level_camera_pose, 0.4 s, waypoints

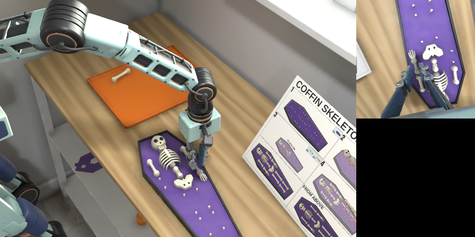R 61 1068 891, 0 100 0, -88 0 -47, 19. Base. Camera 1930, 0 71 70, 100 -1 0
R515767473500600500412500453019 B500500500

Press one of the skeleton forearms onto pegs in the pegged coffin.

R515767473500600500412500453000
